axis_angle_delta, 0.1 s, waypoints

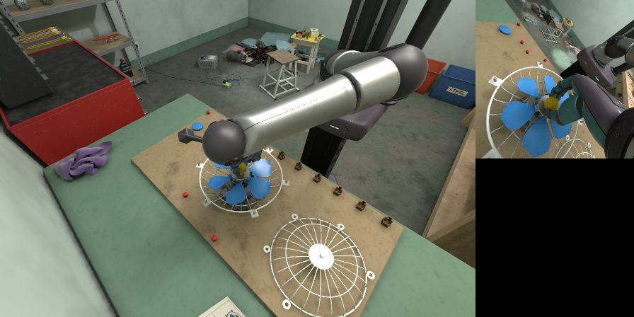R 534 -6 158, 0 -1 -100, -91 -42 0, 23, tips 16 27 124, 24 65 126, 6 66 125, -10 43 56, -22 42 51. Base. Camera 795 263 626, -45 -48 -76, -70 71 -3

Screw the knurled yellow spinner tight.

position: 0.0 0.0 0.1; rotation: 0.07 -0.04 1.00 1.2; gripper: 3.6; thumb: 0.0 -0.8 0.0; index: 0.0 0.8 0.0; middle: 0.0 0.7 0.0; ring: 0.0 0.0 0.1; little: 0.0 0.0 0.0
base: 0.0 0.0 0.0
